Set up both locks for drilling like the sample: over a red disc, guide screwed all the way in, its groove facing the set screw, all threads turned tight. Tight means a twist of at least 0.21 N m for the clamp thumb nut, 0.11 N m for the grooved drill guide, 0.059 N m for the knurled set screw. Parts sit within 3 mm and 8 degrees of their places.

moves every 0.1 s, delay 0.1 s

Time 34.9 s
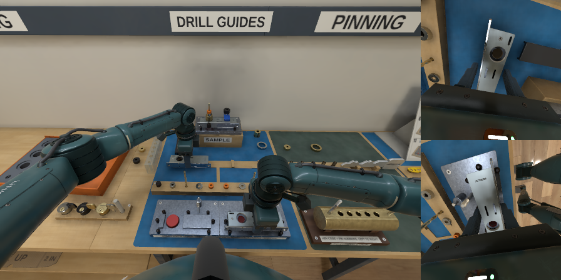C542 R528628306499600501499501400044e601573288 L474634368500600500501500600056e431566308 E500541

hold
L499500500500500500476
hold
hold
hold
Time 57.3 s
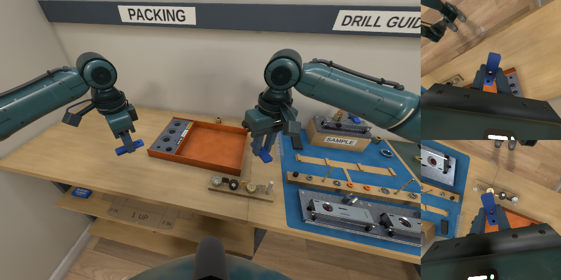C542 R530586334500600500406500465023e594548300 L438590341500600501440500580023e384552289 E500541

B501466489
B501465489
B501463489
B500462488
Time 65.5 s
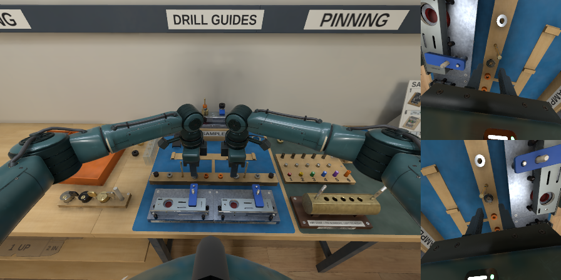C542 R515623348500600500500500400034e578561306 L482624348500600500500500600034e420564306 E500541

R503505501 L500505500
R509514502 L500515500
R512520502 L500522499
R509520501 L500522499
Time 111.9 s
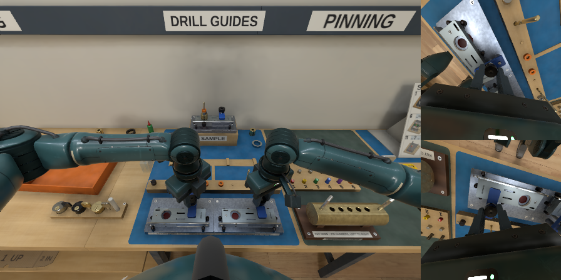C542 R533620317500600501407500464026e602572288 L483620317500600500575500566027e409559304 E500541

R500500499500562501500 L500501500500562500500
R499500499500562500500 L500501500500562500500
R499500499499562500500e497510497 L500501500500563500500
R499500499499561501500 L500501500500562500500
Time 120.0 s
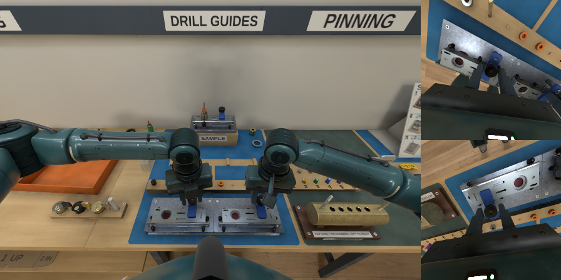C542 R533620316500600500400500510030e601574287 L483620317500600501597500524030e409557304 E500541

hold
R500500500500503501500 L499500500500502500500
R500500500500514500500 L500501500500514500500
R500501500500524500500 L500501500500525500500
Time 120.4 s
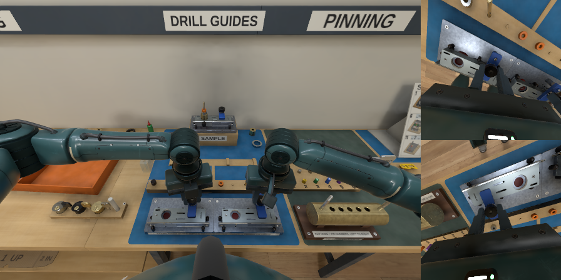C542 R533620316499600500401499513027e602574287 L483620317500600501598500522027e409557304 E500541

R500501500500520500500 L500501499500520500500
Re501499500 L500501499500509500500
hold
hold
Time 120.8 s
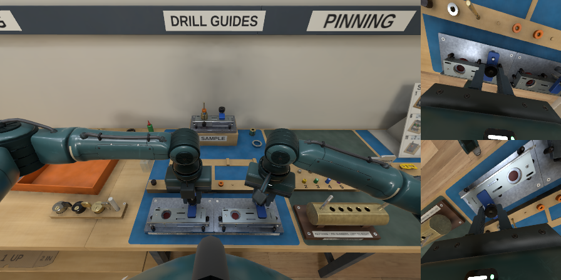C542 R533620316499600501406499533026e601575287 L483620317500600501600500501027e409556305 E500541

R500501500500501500514 L500501500499501500513
hold
L500501500500501500500
hold
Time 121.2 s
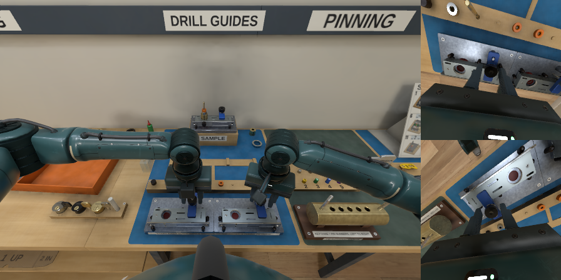C542 R533620316500600500406499534040e601575287 L483620317500600500600500500040e409556305 E500541

R500497500 L500497500
R500484501 L499485500500499501500
R501468502 L498471500500497501500
R505453505502499500500e505468511 L494457501500492502500e497474502
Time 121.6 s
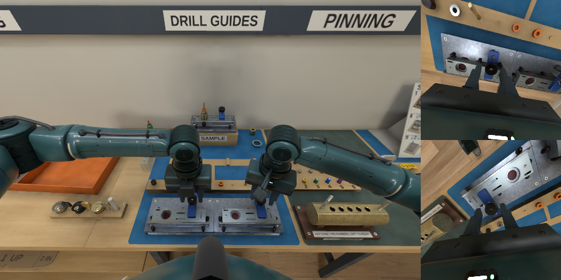C542 R533615317499600501406499534040e601574287 L482616317499600500600501501040e409555305 E500541

R511446510503499499500e510453511 L488448502500488504500
R521448519503499499500e513456504 L478447504501485505500
R529456527502498499500e515461497 L469453505501483506500
R536468534502498499500e514470493 L458463507501482506500
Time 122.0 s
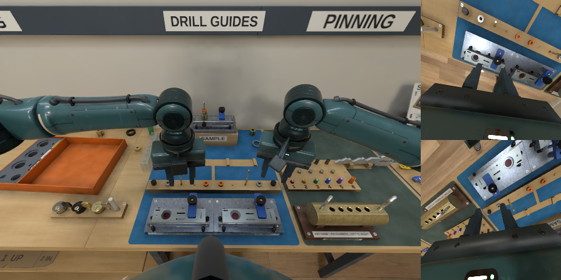C542 R539595322500600505406499533040e605559291 L476596318494600501598505519040e406544305 E500541

R542478539503499499500e513481490 L450471508501481506500
R545490540503499499500e510493490 L444482508502481506500
R544496540503499499500e508495492 L441490509502481507500
R535500532502499499500 L440497509503482507500
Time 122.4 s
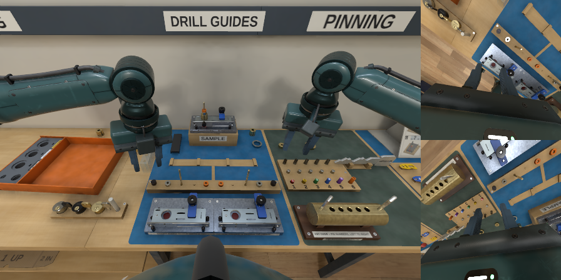C542 R556587338501600508405499531040e611550287 L454585321486599500589512545040e394537297 E500541

R526501523 L441500509503483506500
R513501512 L442500508503485505500
R504501504501500499500 L445500508503487505500
L456500507502490504500
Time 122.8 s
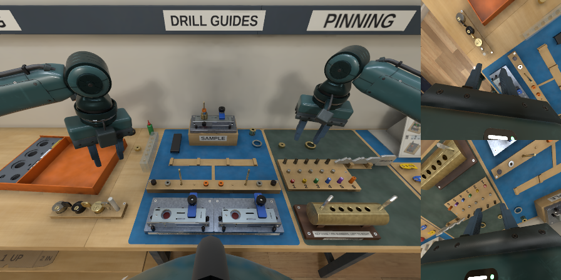C542 R565586347502600509405499530040e612549286 L430584324478598500574516565040e381537285 E500541

L469500505501494502500
L484500503
hold
R500500500
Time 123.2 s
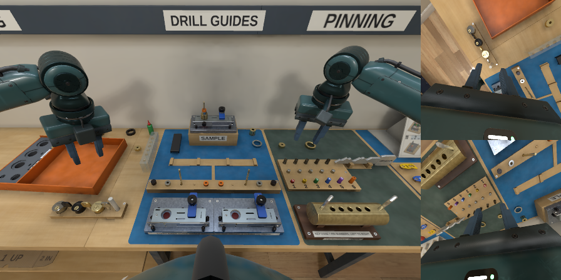C542 R565586347502599510405499530040e612549286 L418584326476597500569517571040e375538278 E500541

hold
hold
hold
B502501505
B509503518
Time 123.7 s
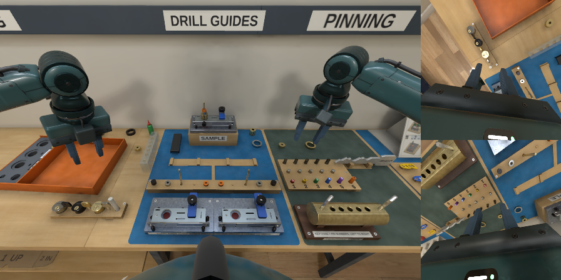C542 R565586347502599510405499530040e612549286 L418584326476597500569517570040e375538278 E500541

L499500500 B518506536
B526509552
L498502502500500500500 B529511561
B529512561
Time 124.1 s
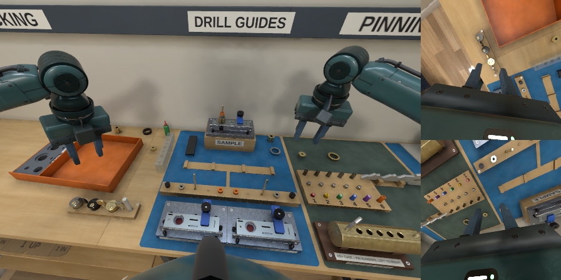C542 R565586347502599510405499530040e614549281 L418584326476597500569517570040e377538279 E500541

B526510554
L501499499 B519507540
B510504521
hold
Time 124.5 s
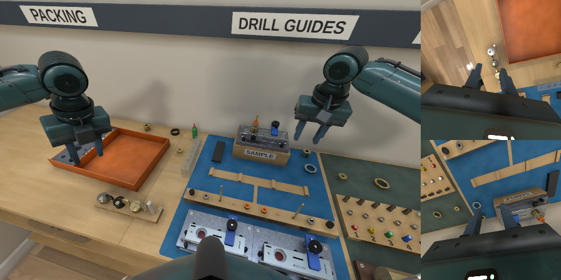C542 R565587346503600510405500530040e613549284 L419585326476597500569517570040e376538277 E500541

hold
hold
hold
hold
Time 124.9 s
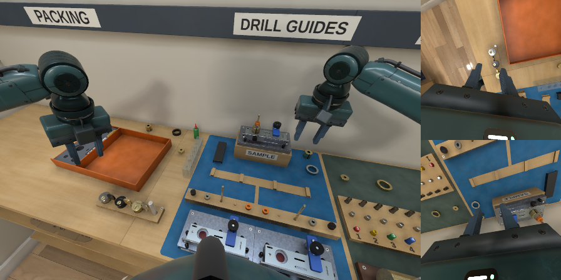C542 R565586347502599510405499530040e612549286 L419584326475597500569517570040e375538278 E500541

hold
hold
R509507508
R519516517501499500500
R528524526502499499500
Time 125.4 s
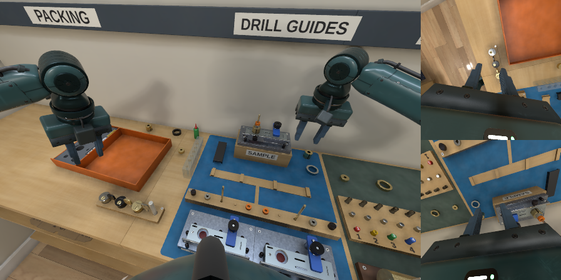C542 R568588349502599510405499530040e612549286 L419584326476597500569517570040e375538278 E500541

R534528531503499499500
R536530533503499499500
R537530534503498499500
R537532534503498499500
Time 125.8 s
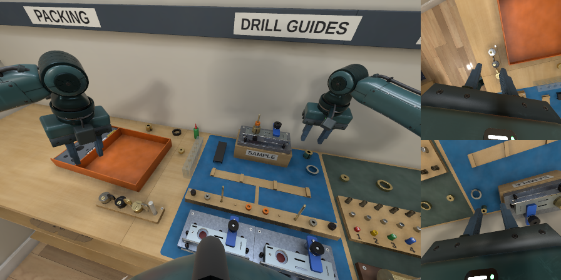C542 R581600361503599513404499528040e611553286 L419584326475597500569517570040e375538278 E500541

R535534533504498498500
R530538528
R525541523503499499500
R516537514503499499500
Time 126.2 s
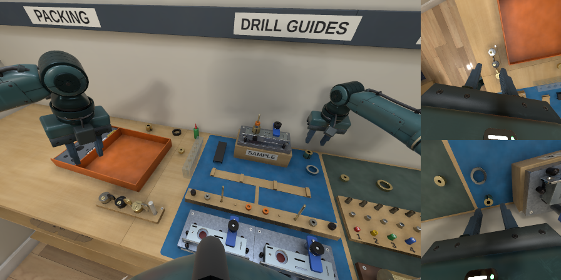C542 R595615374504598517403500526040e606558290 L419584326475597500569517570040e375538278 E500541

R507528507
R501515503
hold
R500500500
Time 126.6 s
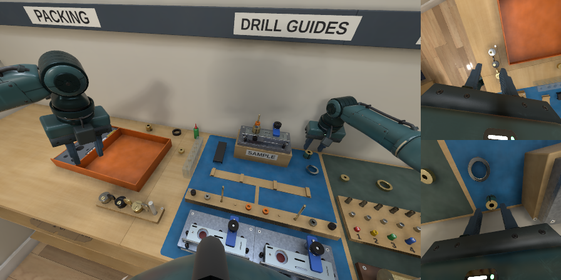C542 R598624377505598519403500525040e602562292 L419584326475597500569517570040e375538278 E500541

hold
R500502500
R500510502e496501504
R500519504e492504505
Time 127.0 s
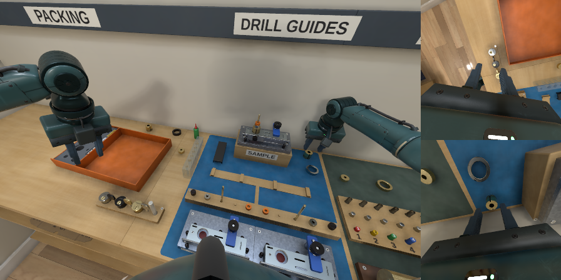C542 R598625377505598519403500525040e602563292 L419584326475597500569517570040e375538278 E500541

R500522504
R500521503
R501513502
hold
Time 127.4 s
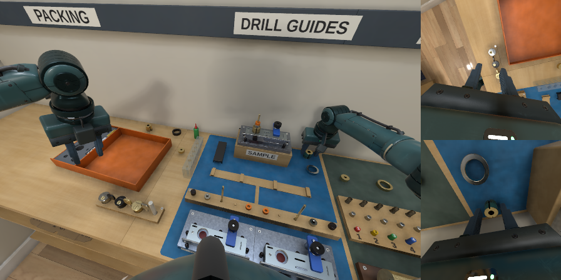C542 R598634379505598519403500525040e598565294 L419584326475597500569517570040e375538278 E500541

hold
hold
R500500500500500500478
hold
hold
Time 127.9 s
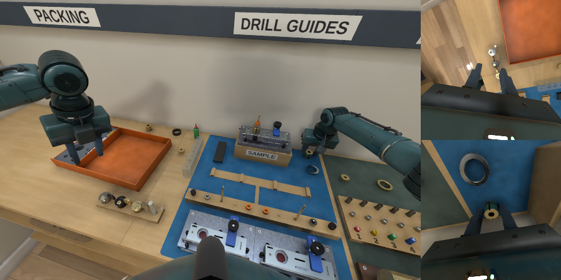C542 R598634379505598519403500525034e598566295 L419584326475597500569517570040e375538278 E500541

hold
hold
hold
R500491500
R499475500
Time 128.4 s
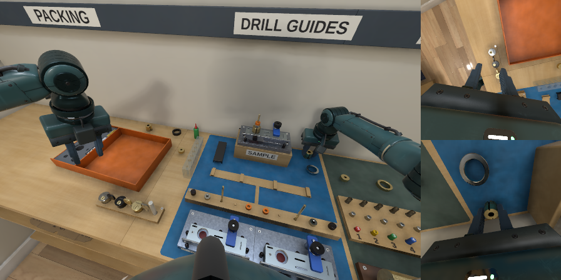C542 R598634379505598519403500525028e598566295 L419584326475597500569517570040e375538278 E500541

R498457500500499500500
R494444497500498500500
R489439494500498500500
R483439491500497500500e513476494
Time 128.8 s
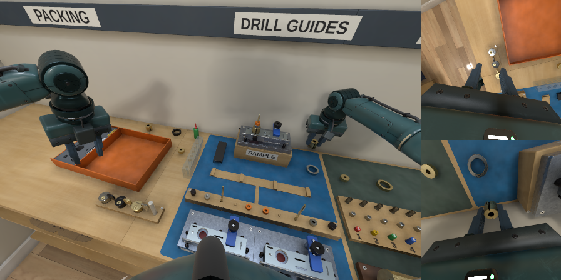C542 R596615378505598520403500524028e602560293 L419584326475597500569517570040e375538278 E500541

R475444486500497501500e512476494
R467449481500497501500
R460457476499497500500
R453466473499497500500
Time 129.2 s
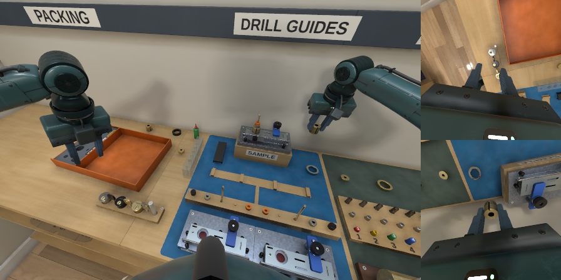C542 R585593371504598520402500520028e607551290 L418584326475597500569517570040e375538278 E500541

R449476471
R447484469500498501500
R452491472500498501500
R462497478
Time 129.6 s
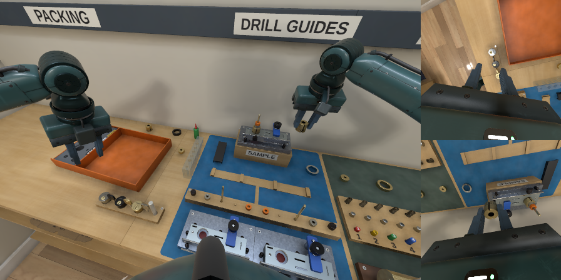C542 R565583359503598520401500516028e608548290 L419584326475597500569517570040e375538278 E500541

R475500486
R488501493e498499502
Re500498500
hold
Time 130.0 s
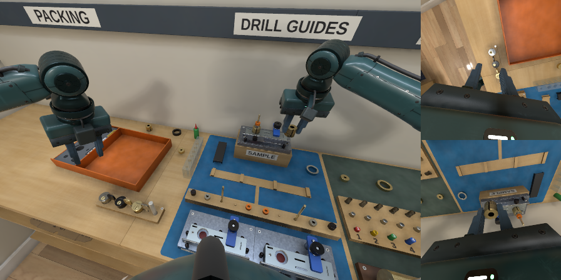C542 R556583353503598520401500516028e606549291 L419584326475597500569517570040e375538278 E500541

R500500501500499500500
hold
hold
B499501498
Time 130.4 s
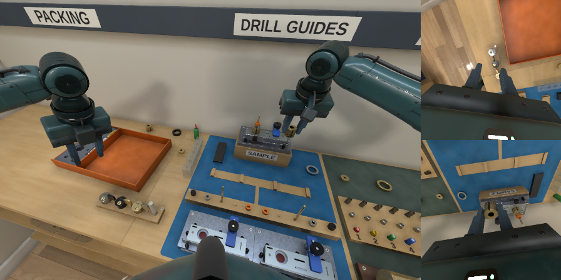C542 R556584354503598520401499515028e606549291 L419585326475597500569517570040e375538278 E500541

B497504492
B494508484
R500499499 B491513474
B489517466
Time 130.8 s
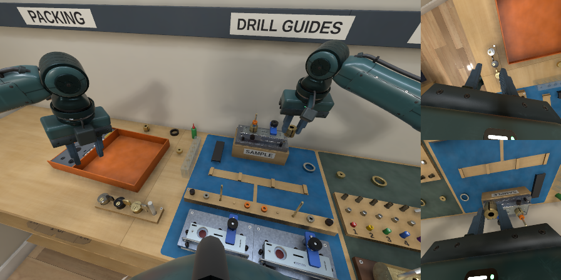C542 R556584354502598520401499515028e606549293 L418585326475597500569518570040e375538277 E500541

B486521458
B484525451
B482529444
B480532437
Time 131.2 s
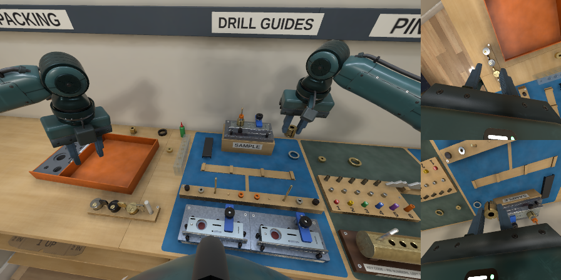C542 R556584354502598520401499515028e606549295 L418585326475597500569518570040e375538276 E500541

B478534432
B477537427
B476539423
B475541421
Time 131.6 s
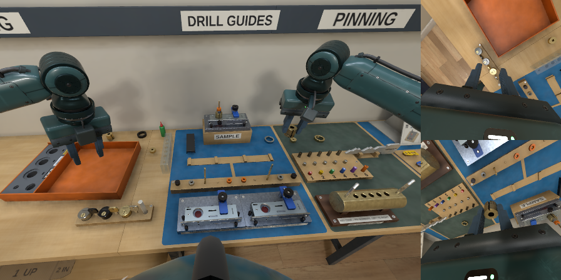C542 R556584354502598520401499515028e606549296 L418585326475597500569518570040e375538276 E500541

B475542420
B475542419
B475541419
B475540421
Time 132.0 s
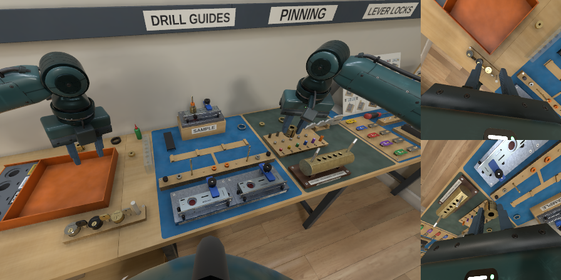C542 R556584354502598520401499515028e606549296 L419585326475597500569518570040e376538276 E500541

B476539423
B477538426
B478536431
B480533436
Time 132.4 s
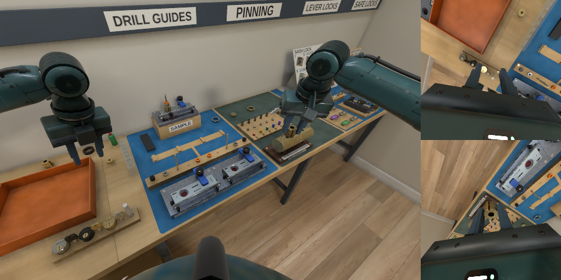C542 R556584354502598520401499515028e606549296 L419585326475597500569518570040e375538276 E500541

B482529442
B483525448
B485522455
B488518464
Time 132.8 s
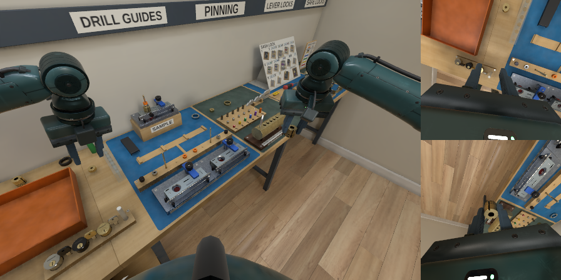C542 R556584354502598520401499515028e606549294 L419585326475597500569518570040e375538277 E500541

B491514472
B494510481
B496505490
hold
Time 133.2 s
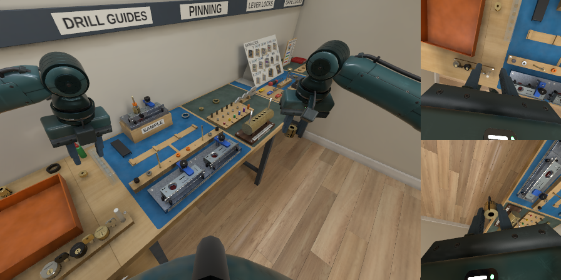C542 R556584354502598520401499515028e606549292 L419585326475597500569517570040e375538278 E500541

hold
hold
hold
hold
